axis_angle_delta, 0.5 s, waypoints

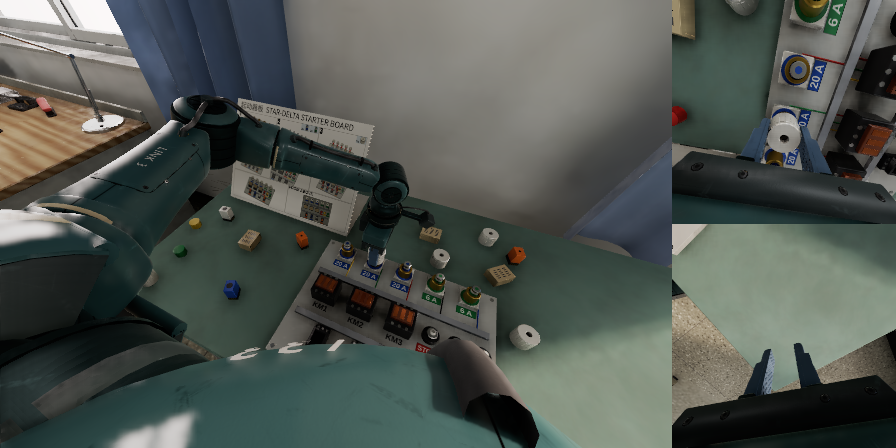R 300 -449 171, 0 1 -100, 94 -34 0, 29. L 464 95 62, 0 -1 -100, -100 1 0, 39. Base. Head 25 47. Camera 101 34 545, 62 29 -73, 42 -91 0

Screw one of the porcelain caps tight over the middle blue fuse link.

right position: 0.0 0.0 0.0
left position: -0.1 0.1 -0.3; rotation: 0.01 -0.01 -1.00 65.6; gripper: 0.1
base: 0.0 0.0 0.0
